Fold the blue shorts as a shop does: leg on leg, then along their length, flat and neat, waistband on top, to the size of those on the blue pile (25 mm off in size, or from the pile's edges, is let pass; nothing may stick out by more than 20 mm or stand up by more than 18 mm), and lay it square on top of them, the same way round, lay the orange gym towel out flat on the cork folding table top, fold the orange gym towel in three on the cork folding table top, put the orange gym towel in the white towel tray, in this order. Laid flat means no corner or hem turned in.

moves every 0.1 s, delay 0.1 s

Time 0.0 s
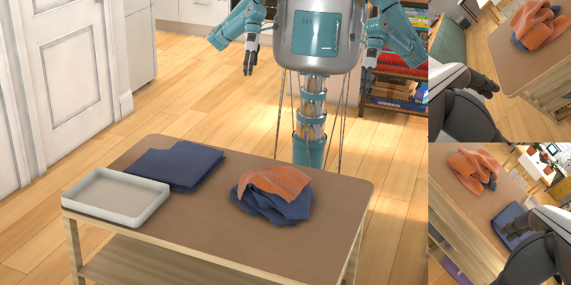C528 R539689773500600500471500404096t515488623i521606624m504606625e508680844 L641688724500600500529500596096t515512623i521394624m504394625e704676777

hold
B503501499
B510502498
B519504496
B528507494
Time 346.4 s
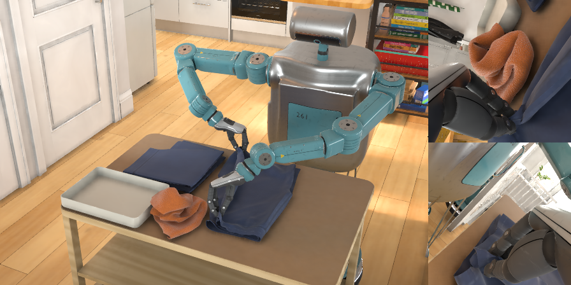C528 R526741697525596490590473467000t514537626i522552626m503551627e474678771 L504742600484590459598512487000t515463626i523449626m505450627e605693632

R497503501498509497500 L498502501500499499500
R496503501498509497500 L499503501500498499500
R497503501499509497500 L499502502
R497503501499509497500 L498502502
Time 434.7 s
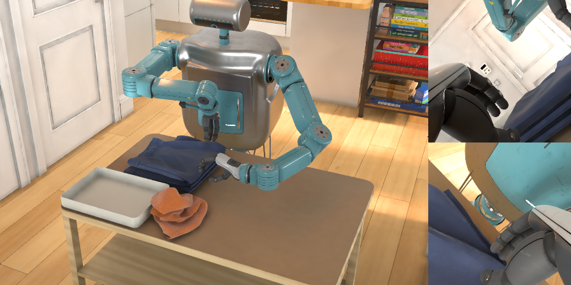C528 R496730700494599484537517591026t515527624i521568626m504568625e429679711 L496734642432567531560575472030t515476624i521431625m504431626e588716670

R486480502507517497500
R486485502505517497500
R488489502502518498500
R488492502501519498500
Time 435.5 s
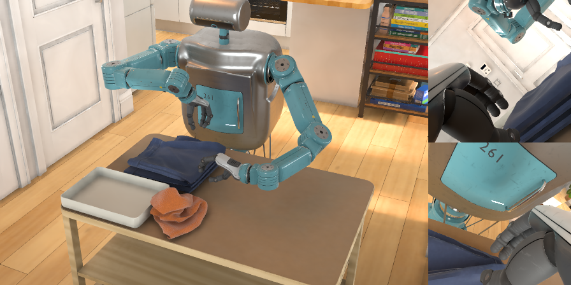C528 R486718702497600496580505560026t515527624i521568626m504568625e410676722 L496734642432567531560575472030t515476624i521431625m504431626e588716670

R487494501501519499500
R487495501501519498500
R487496501500519498500
R487497500500518499500
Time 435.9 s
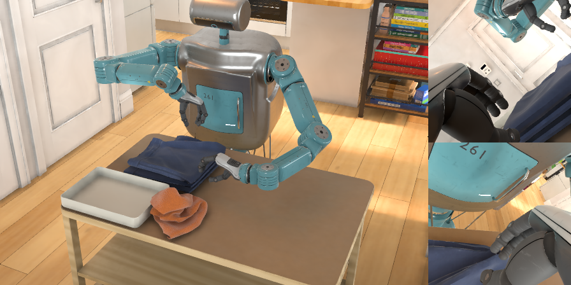C528 R480715703498600499594502533026t515527624i521568626m504568625e400675733 L496734642432567531560575472030t515476624i521431625m504431626e588716670

R487497500501518499500
R489498500501516499500
R491499500500513499500e489495516
R493500500500510499500
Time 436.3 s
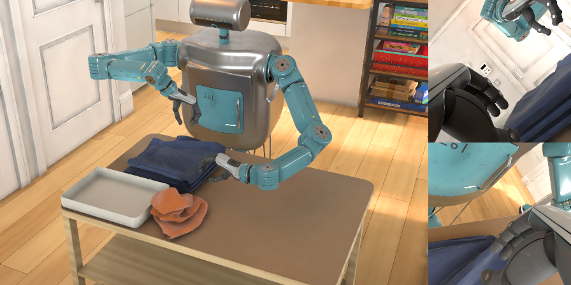C528 R475714703499600500600501509026t515527624i521568626m504568625e394673740 L496734642432567531560575472030t515476624i521431625m504431626e588716670

R495500500501507500500
R497500500501504500500
hold
hold
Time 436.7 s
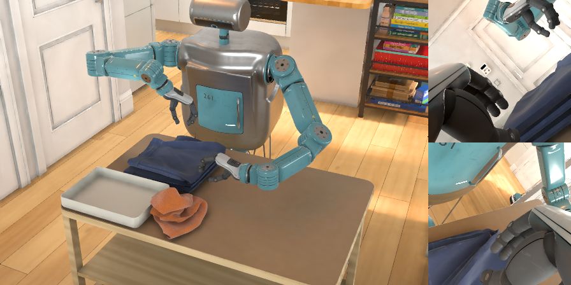C528 R473714703500600500600500500026t515527624i521568626m504568625e393673743 L496734642432567531560575472030t515476624i521431625m504431626e588716670

R498500498500502500500t500496500i500503500m500503500
R495500496500506500500t500493500i500507500m500507500
R491500494500509500500
R488500492499512500500t500496500
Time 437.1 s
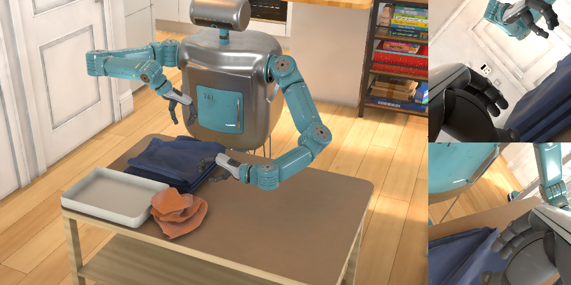C528 R472714702500600501600500496032t515523624i521571626m504571625e392673744 L496734642432567531560575472030t515476624i521431625m504431626e588716670

R485501489499516500500
R483501487500519500500
R483502487500520500500
R483502487500520500500
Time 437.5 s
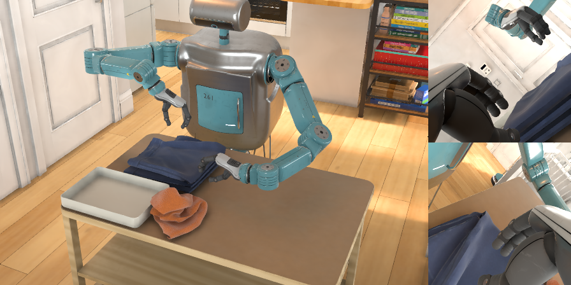C528 R466714698500600500596500474040t515520624i521574626m504574625e389673749 L496734642432567531560575472030t515476624i521431625m504431626e588716670

R483502487500520500500e495494513
R484503487500520500500
R485503487500520500500
R485504488500519501500
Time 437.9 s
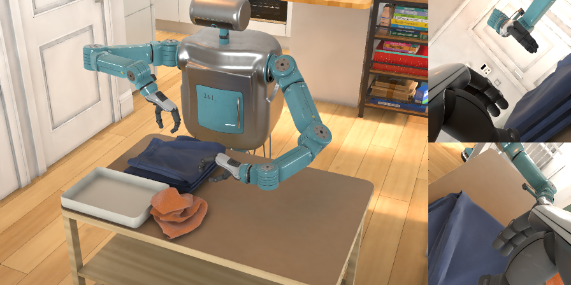C528 R458716691500600501582500443040t515520624i521574626m504575625e387671755 L496734642432567531560575472030t515476624i521431625m504431626e588716670

R485503488499519501500
R486503488499520500500
R486503489500520500500
R486504489500520500500
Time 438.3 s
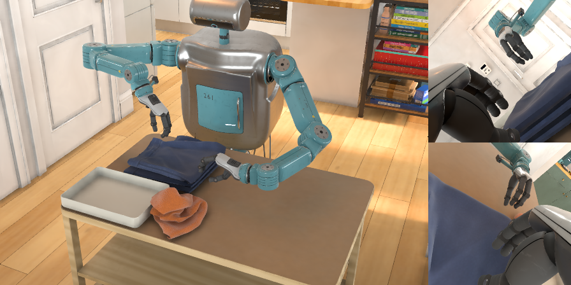C528 R452717686500600500563500422040t515520624i521574626m504575625e386670757 L496734642432567531560575472030t515476624i521431625m504431626e588716670

R487504489500520500500
R488505489500520501500
R488505489500520501500e502497495
R488506489499520500500e501498497
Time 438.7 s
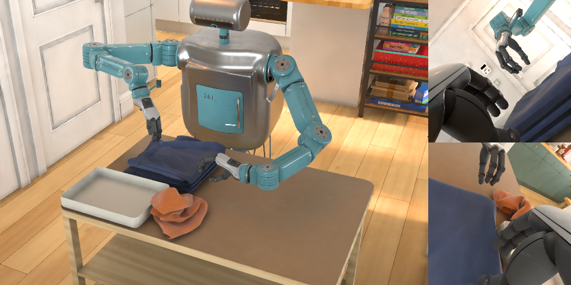C528 R447719682500600501541501409040t515520624i521574626m504575625e386670757 L496734642432567531560575472030t515476624i521431625m504431626e588716670

R489506490499520500500
R490507490500520500500
R490509490500520500500
R489509490500520501500
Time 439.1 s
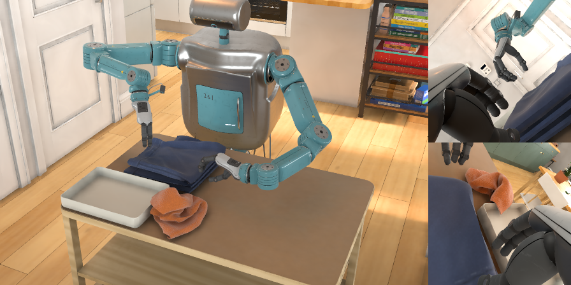C528 R441722677500600500508500400040t515520624i521574626m504575625e388671753 L496734642432567531560575472030t515476624i521431625m504431626e588716670

R490509491500520501500
R491509491500519500500
R492509492500517500500
R493507493499514501500
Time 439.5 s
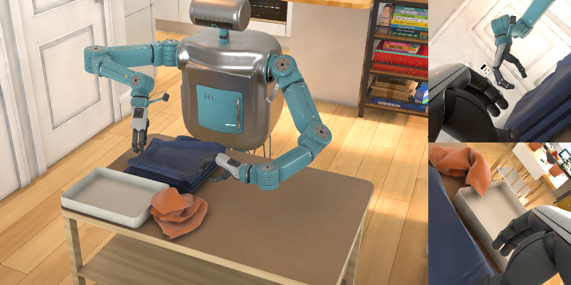C528 R438725674500600501483501401040t515520624i521574626m504575625e389672749 L496734642432567531560575472030t515476624i521431625m504431626e588716670

R496505495499511501500e504499492
R497504497500508500500
hold
hold
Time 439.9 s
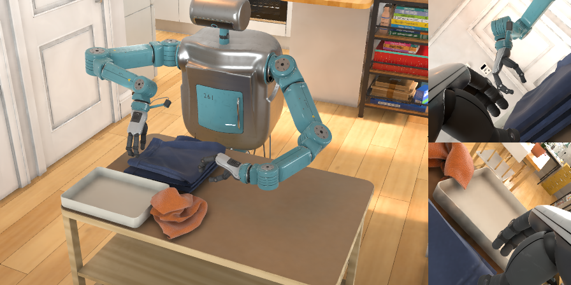C528 R435728671500600500466500406040t515520624i521574626m504575625e391673746 L496734642432567531560575472030t515476624i521431625m504431626e588716670

R500500500
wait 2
R500502500
R500504500
R499507500
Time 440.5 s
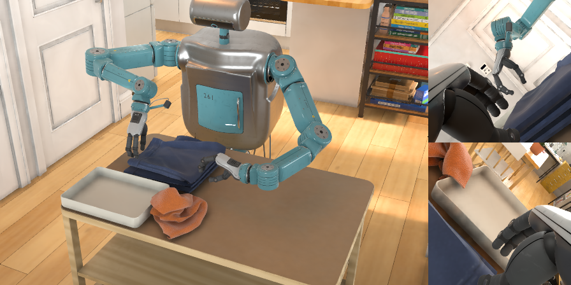C528 R435729671500600500466500406040t515520624i521574626m504575625e391673746 L496734642432567531560575472030t515476624i521431625m504431626e588716670

R499508500
R498510499
R498512499
R499513500
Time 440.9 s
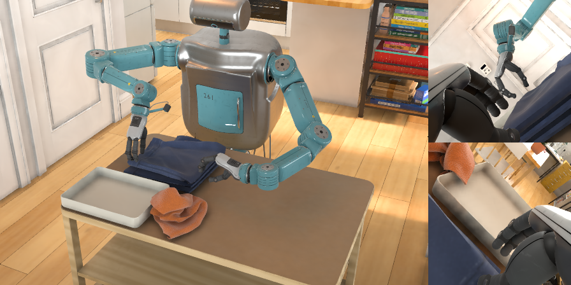C528 R435733671500600500466500406040t515520624i521574626m504575625e391676746 L496734642432567531560575472030t515476624i521431625m504431626e588716670

R498513500
R498511499
R499509499
R500507500
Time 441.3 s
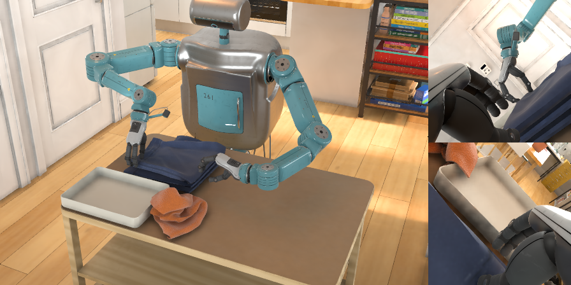C528 R434738671500600500466500406040t515520624i521574626m504575625e391678746 L496734642432567531560575472030t515476624i521431625m504431626e588716670

R500505500
hold
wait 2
Rt500506500i500494500m500496500
hold
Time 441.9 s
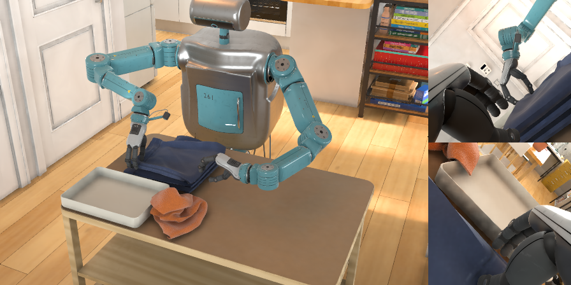C528 R434739671500600500466500406040t515519624i521574626m504575625e391679746 L496734642432567531560575472030t515476624i521431625m504431626e588716670

Ri500494500m500496500
Rt500504500i500494500m500496500
Rt500504500i500494500m500496500
Rt500504500i500494500m500496500
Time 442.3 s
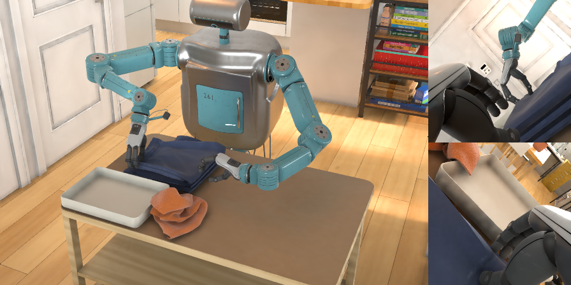C528 R434739671500600500466500406028t515525624i521567626m504570625e391679746 L496734642432567531560575472030t515476624i521431625m504431626e588716670

Rt500504500i500494500m500496500
Rt500505500i500494500m500496500
Rt500505500i500493499m500496500
Rt500505500i500493500m500496501
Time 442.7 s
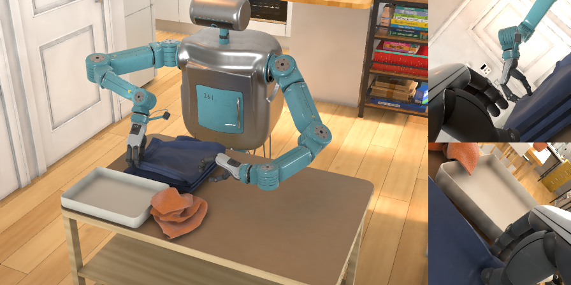C528 R434739671500600500466500406018t515529625i521560626m504564625e391679746 L496734642432567531560575472030t515476624i521431625m504431626e588716670

Rt500505500i500494500m500496501
Rt500506500i500494500m500495500
Rt500506499i500492498m500494499
Rt500507499m500494499
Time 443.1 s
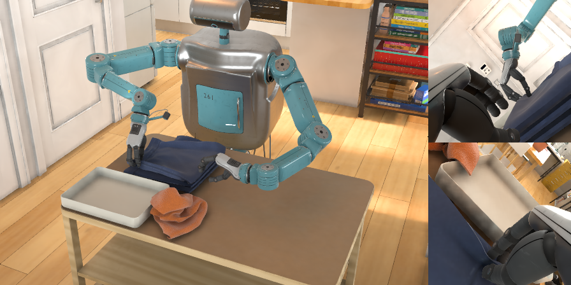C528 R434739671500600500466500406007t515534625i521553626m504559626e391679746 L496734642432567531560575472030t515476624i521431625m504431626e588716670

Rt500508499m500494500
Rt500503499i499498499m500495500
Rm500494499
Rm500493499
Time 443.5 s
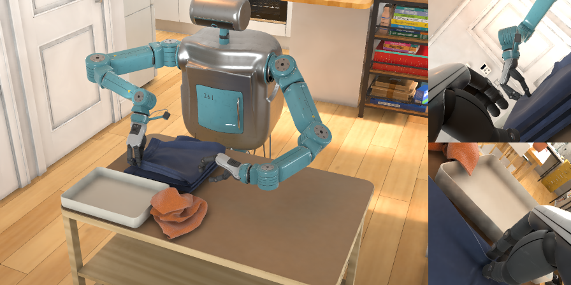C528 R434739671500600500466500406004t515534626i522552626m504554626e391679746 L496734642432567531560575472030t515476624i521431625m504431626e588716670

Rt500506499m500498499
Rt500510497i500495498m501498498
Rt501514496i500492497m501497497
Rt501515496i499491497
Rm500495498
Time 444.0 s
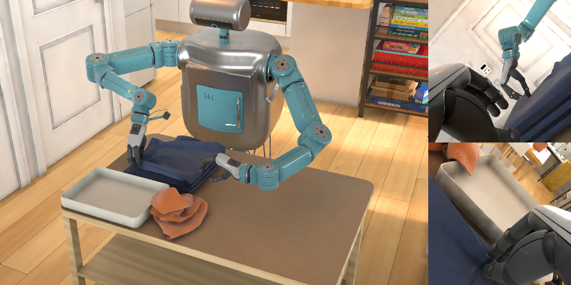C528 R434739671500600500466500406002t515535625i522552626m504553626e391679746 L496734642432567531560575472030t515476624i521431625m504431626e588716670

Rt501514496
hold
Rt501515495i499491496
hold
hold
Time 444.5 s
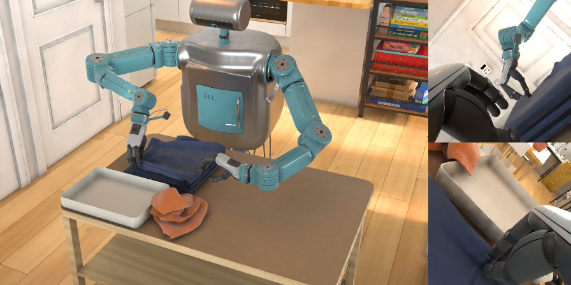C528 R434739671500600500466500406002t515535625i521552626m504553626e391679746 L496734642432567531560575472030t515476624i521431625m504431626e588716670

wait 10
R499501500
hold
hold
R500501500
hold
hold
R500500500
R500499500
R500497500
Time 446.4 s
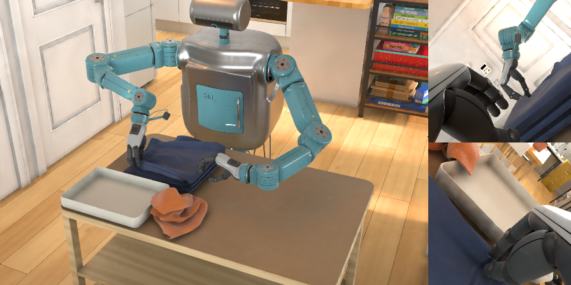C528 R434739671500600500466500406002t515536625i520552626m504553626e391679746 L496734642432567531560575472030t515476624i521431625m504431626e588716670

R499496499
R499494498
R499494498i500490497
R498495496502500499500
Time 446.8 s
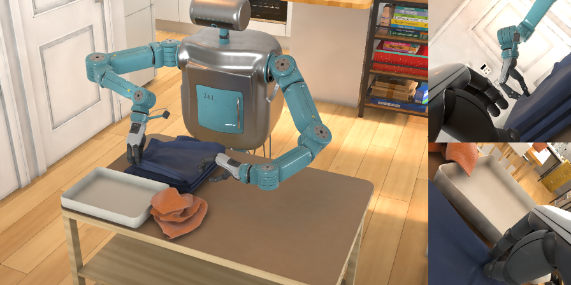C528 R434737670500600500466500406002t515536625i521552626m504553626e391678746 L496734642432567531560575472030t515476624i521431625m504431626e588716670

R496497494505500498500
R496499492506500498500m500494497e504493492
R496501493506500498500
R496502493507500498500
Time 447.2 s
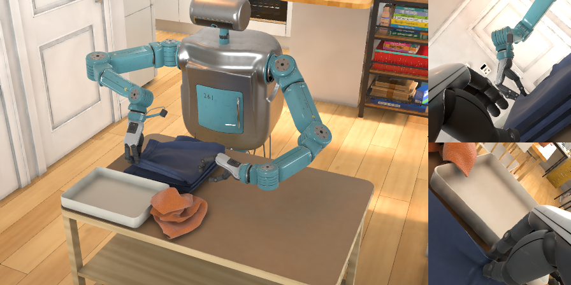C528 R433736668502600507466507406002t515535625i522551626m504552626e392676743 L496734642432567531560575472030t515476624i521431625m504431626e588716670

R496502494508500497500
R498504496507500497500
R499505497505500498500
R500504499503500499500
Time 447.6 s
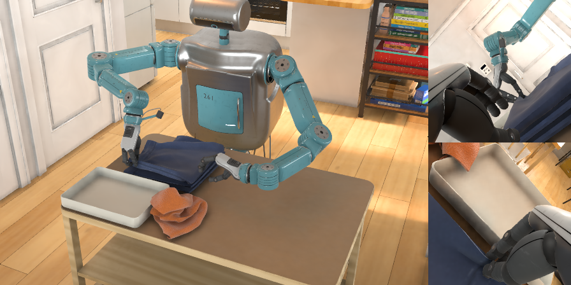C528 R431737666506598516466517407001t515535625i522551626m503552626e394676741 L496734642432567531560575472030t515476624i521431625m504431626e588716670

R500503499
R499502500501500500500
hold
R500500500
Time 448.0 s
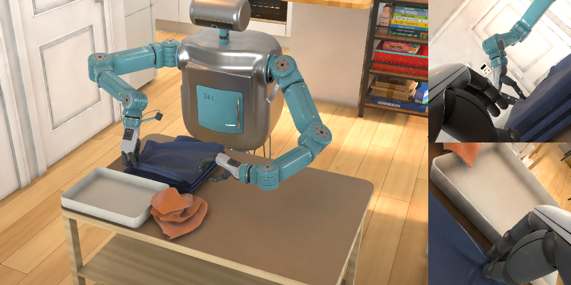C528 R431738666507598520467521408001t515535625i522551626m503552626e394676740 L496734642432567531560575472030t515476624i521431625m504431626e588716670

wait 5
Rt501510497i499497499m501500499
Rt500500498i500510501m501508499
Rt500493499i499512499m501513499
Rt500492499i500515499m500513499
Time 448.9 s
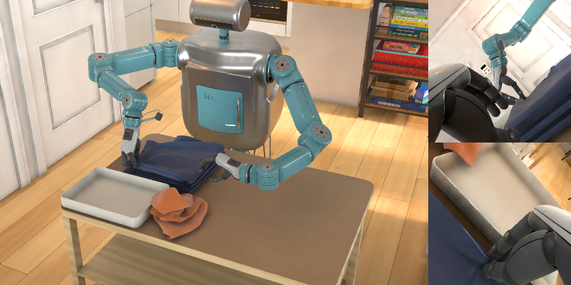C528 R431738666507598520467521408004t515535625i521553626m504555625e394676740 L496734642432567531560575472030t515476624i521431625m504431626e588716670

Rt500492500i500512498m500508500
Rt500497500i500506499
Ri500501500m500500501
hold
